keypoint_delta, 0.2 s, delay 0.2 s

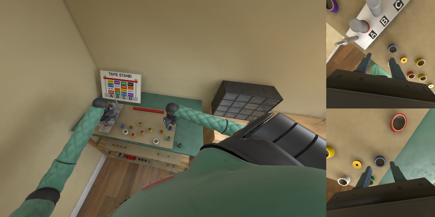R 61 770 469, 0 100 0, 87 0 50, 52. L -396 717 463, 0 100 0, 93 0 36, 52. Base. Camera 1658, 0 76 64, 100 0 0

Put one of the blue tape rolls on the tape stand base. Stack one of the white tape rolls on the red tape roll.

R500501500 L570543474503500491498500507 B500500500
